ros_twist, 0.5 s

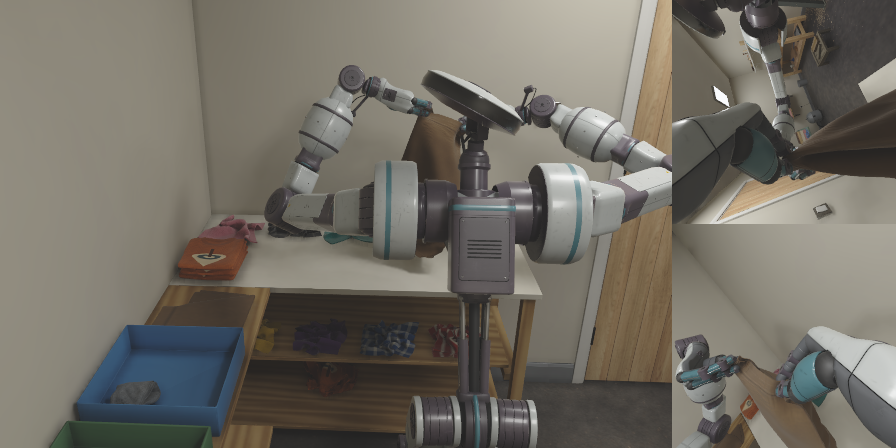R 691 -49 1288, -38 85 -37, 90 43 6, 0, tips 21 49 154, 29 68 155, 5 63 155. L 660 84 1349, 60 -72 -35, 77 64 0, 0, tips 21 -46 154, 31 -64 155, 6 -60 154. Base. Camera -1295 239 1815, 91 6 -41, 6 -100 0

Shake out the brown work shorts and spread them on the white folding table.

right_twist: {linear: {x: 0.003, y: -0.033, z: 0.064}, angular: {x: -0.44, y: -0.35, z: 0.02}}
right_gripper: {position: 0.000}
right_thumb: {thumb_x: 0.000, thumb_y: 0.000, thumb_z: 0.000}
right_index: {index_x: 0.000, index_y: 0.000, index_z: 0.000}
right_middle: {middle_x: 0.000, middle_y: 0.000, middle_z: 0.000}
left_twist: {linear: {x: 0.000, y: 0.000, z: -0.033}, angular: {x: 0.01, y: 0.00, z: 0.08}}
left_gripper: {position: 0.000}
left_thumb: {thumb_x: 0.000, thumb_y: 0.000, thumb_z: 0.000}
left_index: {index_x: 0.000, index_y: 0.000, index_z: 0.000}
left_middle: {middle_x: 0.000, middle_y: 0.000, middle_z: 0.000}
cmd_vel: {linear: {x: 0.000, y: 0.000}, angular: {z: 0.000}}
